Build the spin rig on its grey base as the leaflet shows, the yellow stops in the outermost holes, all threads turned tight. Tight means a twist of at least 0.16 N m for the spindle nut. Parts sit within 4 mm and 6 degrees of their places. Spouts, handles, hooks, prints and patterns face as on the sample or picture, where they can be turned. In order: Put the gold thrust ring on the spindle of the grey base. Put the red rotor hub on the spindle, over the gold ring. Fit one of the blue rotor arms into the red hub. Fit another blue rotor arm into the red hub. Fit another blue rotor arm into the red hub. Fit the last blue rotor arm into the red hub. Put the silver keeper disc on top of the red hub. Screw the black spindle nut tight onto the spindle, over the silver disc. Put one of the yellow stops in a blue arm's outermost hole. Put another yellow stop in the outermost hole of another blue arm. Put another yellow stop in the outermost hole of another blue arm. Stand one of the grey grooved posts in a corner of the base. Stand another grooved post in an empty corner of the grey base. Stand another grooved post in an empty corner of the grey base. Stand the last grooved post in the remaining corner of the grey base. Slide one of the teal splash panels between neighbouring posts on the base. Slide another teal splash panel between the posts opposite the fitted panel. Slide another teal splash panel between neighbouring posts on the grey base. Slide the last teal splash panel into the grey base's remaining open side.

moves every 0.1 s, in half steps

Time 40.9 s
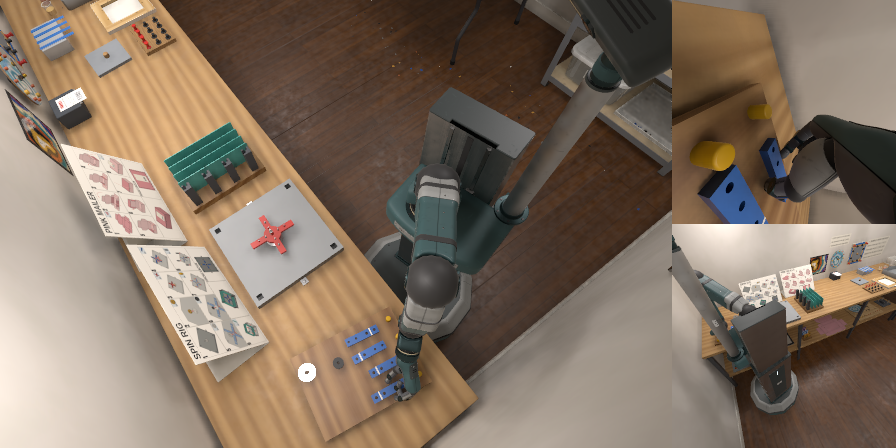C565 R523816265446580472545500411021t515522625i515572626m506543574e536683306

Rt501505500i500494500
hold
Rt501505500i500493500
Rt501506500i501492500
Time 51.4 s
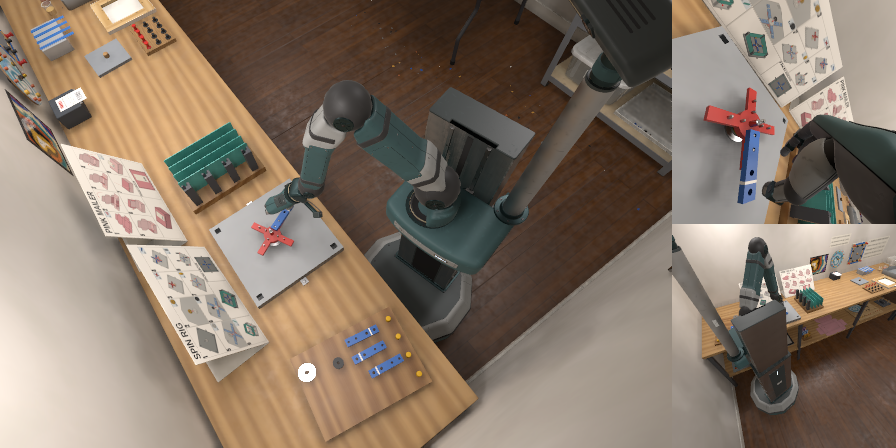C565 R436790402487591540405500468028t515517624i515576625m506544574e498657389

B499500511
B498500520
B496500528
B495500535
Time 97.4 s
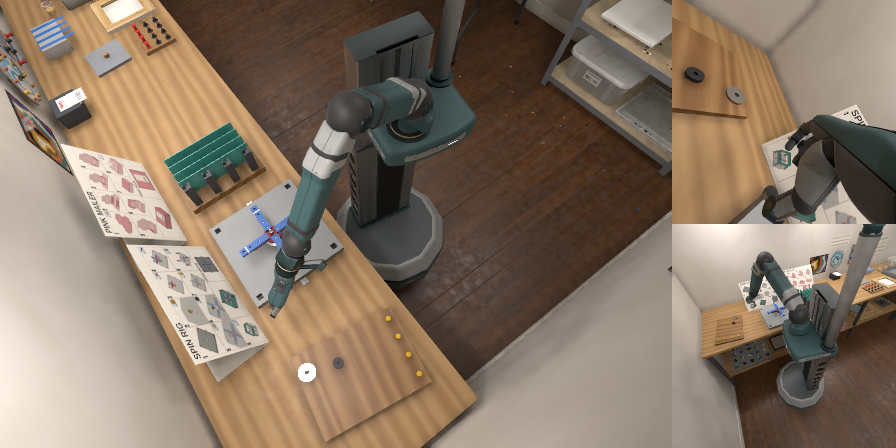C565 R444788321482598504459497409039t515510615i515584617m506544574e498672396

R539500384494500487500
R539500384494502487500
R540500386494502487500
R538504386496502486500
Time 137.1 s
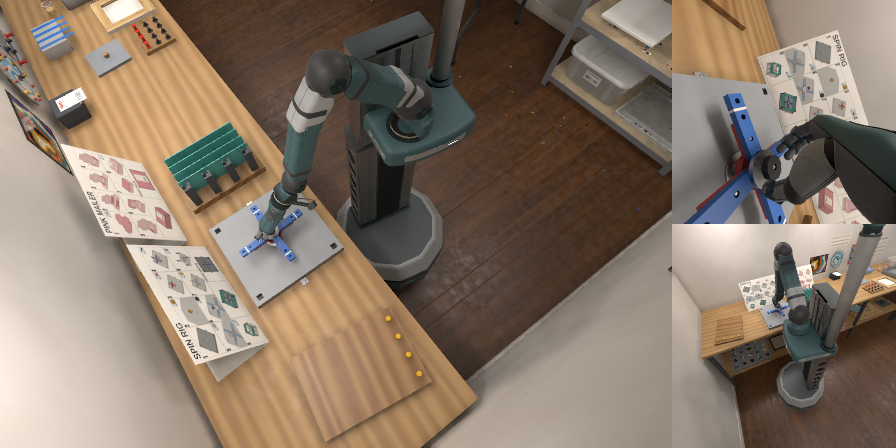C565 R427796386470593521444500417043t515518625i524576626m506576625e487664419

R500520500t500505500i500494500m500495500
R500512500500500500500
R500504500t500505500i500494500m500495500
Rt500505500i500494500m500495500
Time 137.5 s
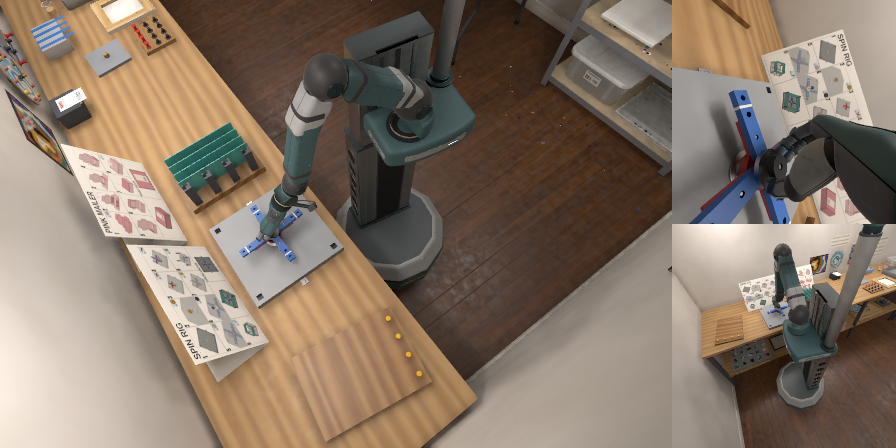C565 R427798386469593521444500417032t515523625i524570626m506570625e486666418

Rt500505500i500497500m500496500
Rt500505499i500499499m500495500
Rt500501499i500496499m501500500
Rt501509497i499492498m500496498
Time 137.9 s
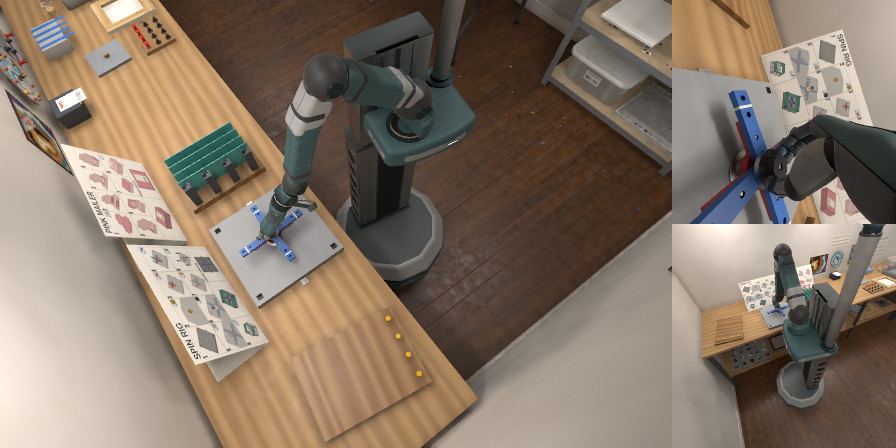C565 R427798385469593521444500417029t515524624i524570626m507568625e486666418

Rt502518495i499487497m500492497
Rt502524493i498485496m499489496
R500500500499502498500
R498500501494510491500i498485496
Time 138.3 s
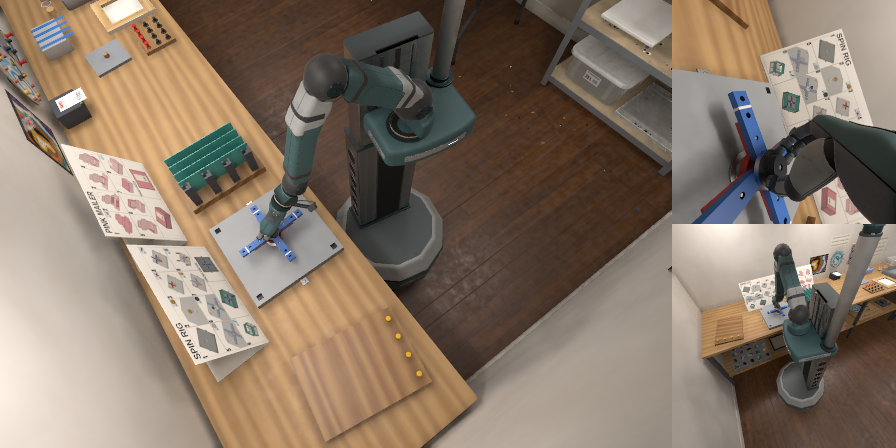C565 R427798385471594520443500418027t514526624i524569626m506566625e486666418

R497500503488522485500
R495498503482536478500
R493498506474548474500
R493498506468554475500t507523493
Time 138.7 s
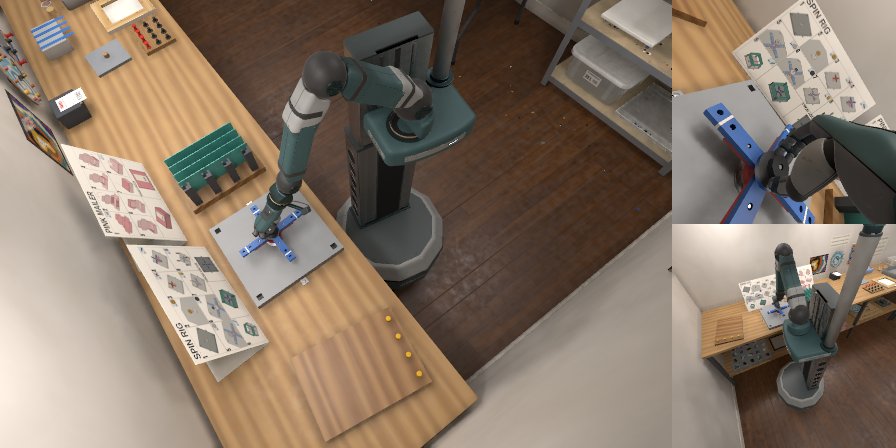C565 R427798385491599510421499438024t510527624i524565625m506565624e485666419

R493498506467558478500
R496498507464560481500t511523493i498490497
R498500509460560484500
R498500509460556490500t516522493
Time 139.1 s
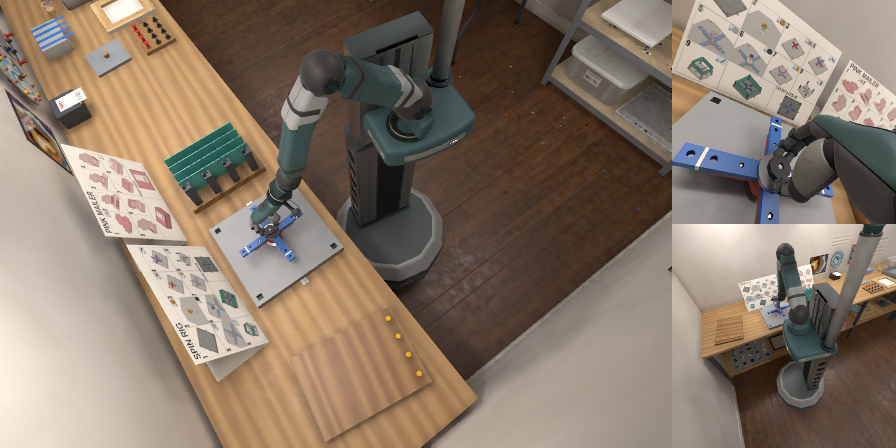C565 R427798386504599486404500472022t505529622i524564625m506567625e484666421

R498500509461552494500t519521494m500489496
R500502508462546498500t522521494
R500502508466538499500t524521495i497490497m499487495
R500502506473528501500
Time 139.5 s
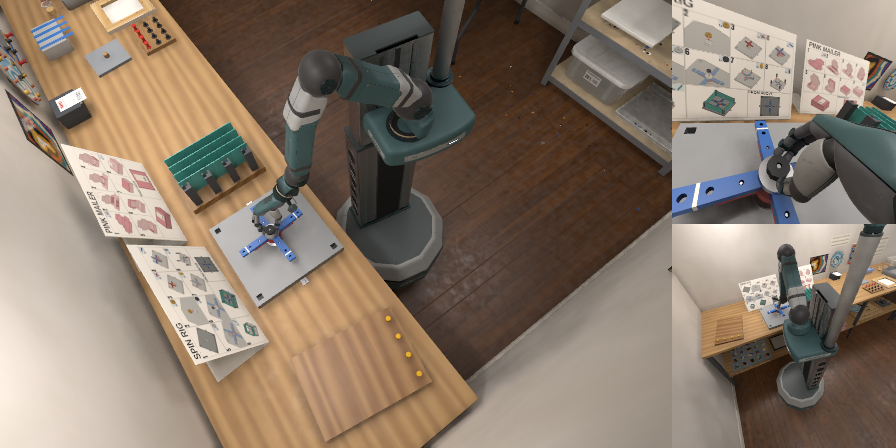C565 R427797387497591458400500506020t503532622i524566626m507566624e483667422

R499504502482518501500t515518496m499489497
R497502497490510501500
hold
hold
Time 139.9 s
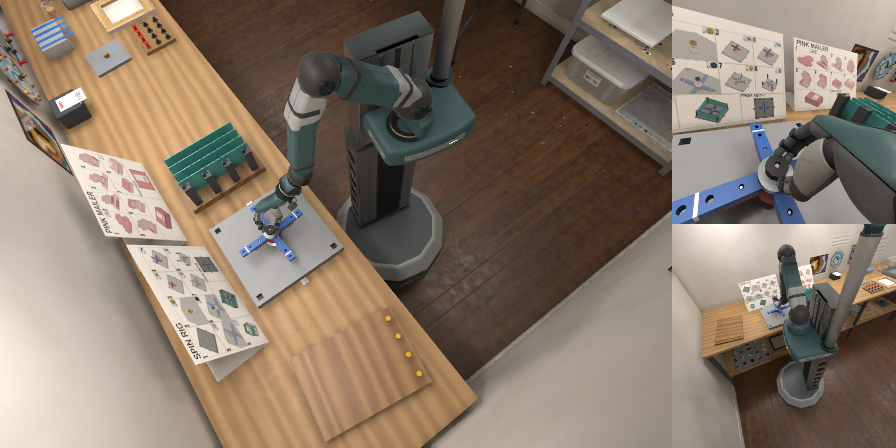C565 R427797387495588453401501512018t502533621i524567626m506566625e482668422

R498504494t514515496i499488496
Rt513508499i499493498m500496498
Rt510495502i500503499m500505500
R498500494t509486503i500510500m500511501
R498488494t509483503i500510500m500511501
R497476495t511486502m500509501
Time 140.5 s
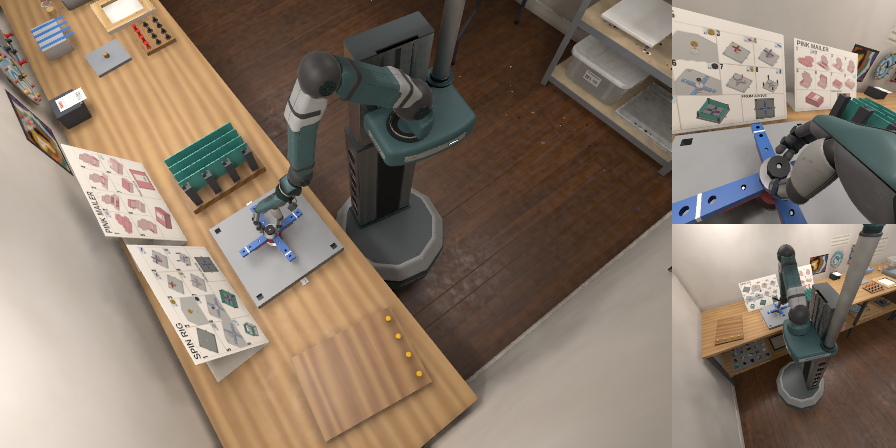C565 R427797386495588453401501512039t510521624i524575625m507575625e482668422

R498466501t506494501m500503500
R499464502t503499500
R501478502m500499500
R500492500
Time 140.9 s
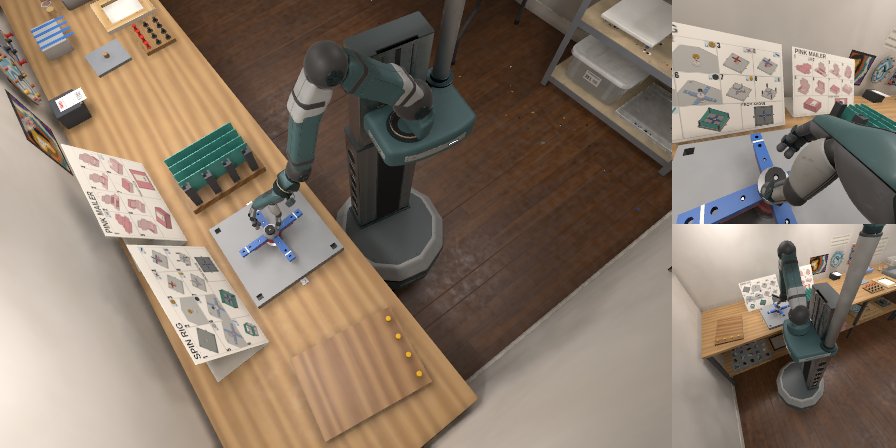C565 R427790386494588452401500512047t516516624i524578625m507578625e486663424

hold
hold
R512490491502496501500t499505500i500495500m500495500
R525480479504488501500
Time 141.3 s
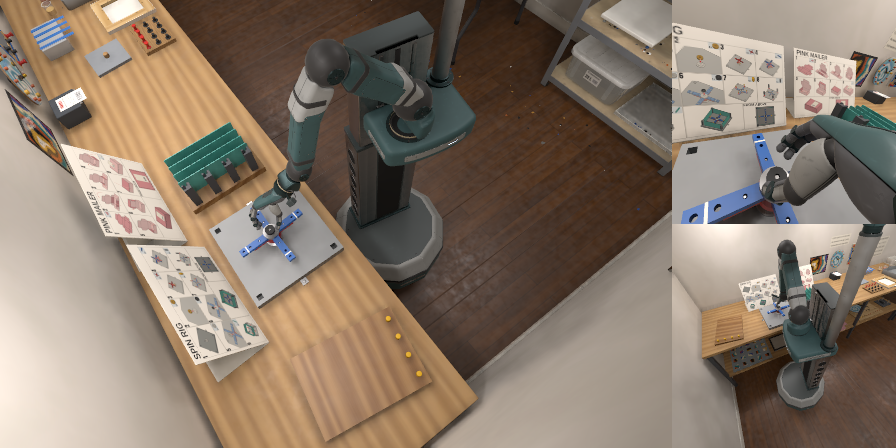C565 R428789385495588453401500510042t515518624i524575625m507575625e487662424

R553482457509478502500i500495500m500495500
R578492437511466503500t500504500i500495500m500495500
R592498426514460505500t500504500
R598500420516456504500t500504500
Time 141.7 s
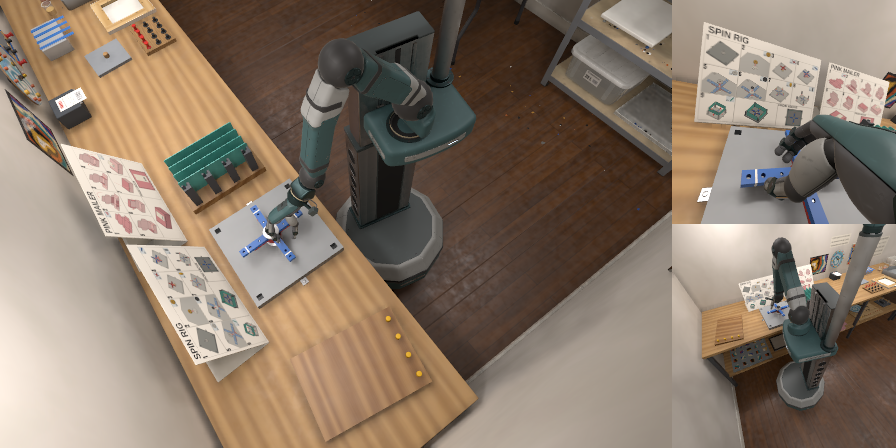C565 R442787374502592460401497489032t515522624i524570625m507570625e495658419

R602500417516454504500t501505499i499497499m500497499
R604500416514452507500t501500500i500499500m500499500
R604498416514452507500t500500501m500501500
R604498416512452507500t500499500
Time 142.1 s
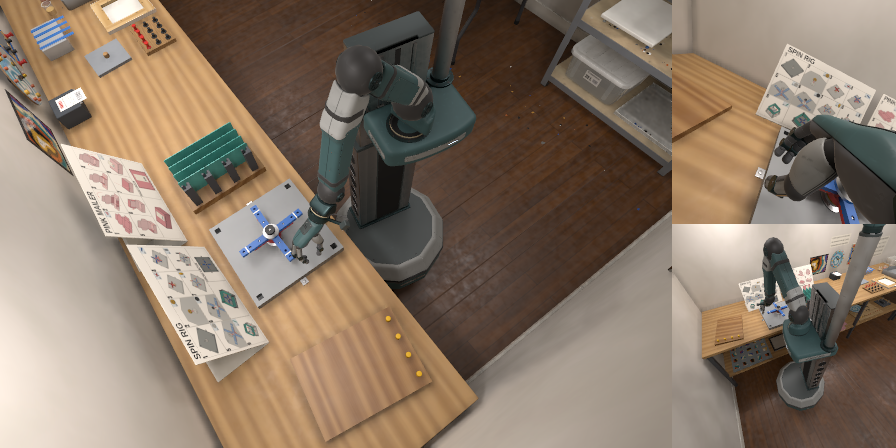C565 R467787356510596475413496451029t515524625i524568625m507569625e504656411

R606498416512452507500m500501500
R606500416512452507500
R606500416511450509500
R608500417511452509500
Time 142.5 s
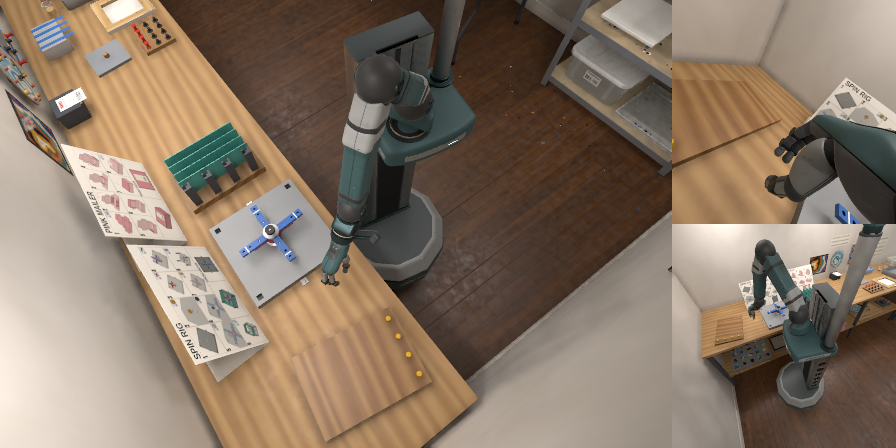C565 R488787340510599488437496422029t516525624i524568625m507569625e514656404

R608500417509452510500
R608500417509452510500
R609504419509454510500
R605516422507456511500
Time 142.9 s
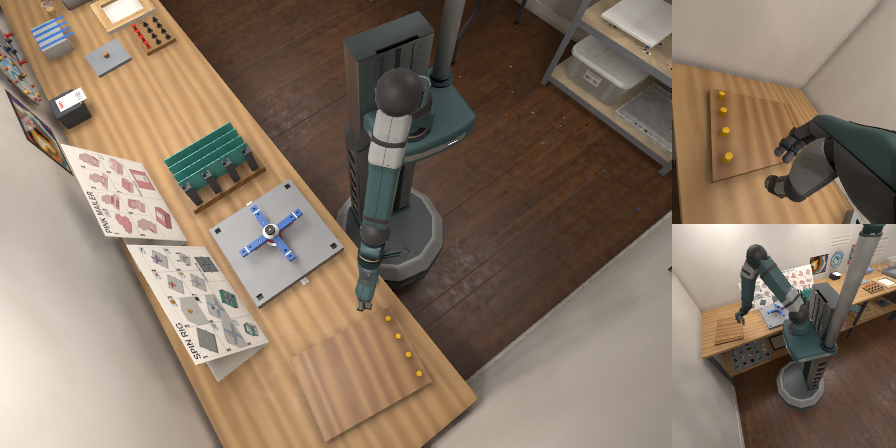C565 R510788324504600497468499405029t516525624i524568625m507569625e524659397

R586548435505464509500
R564576454503476505500
R538576473501486502500
R516558490
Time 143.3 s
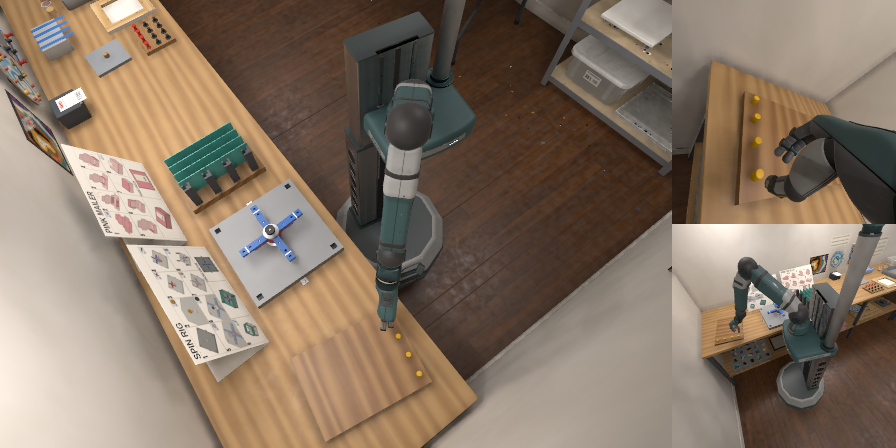C565 R521802316500600500483500401029t516525624i524568625m507569625e529669385

R506532498
R502512501500500500500
hold
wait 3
R499498498
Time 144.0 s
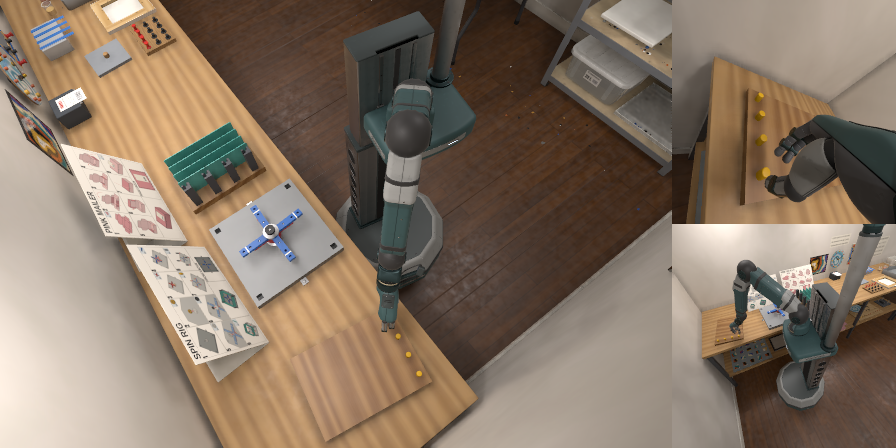C565 R521805316500600500483500401029t516525624i524568625m507569625e529673382

hold
hold
hold
R500516500
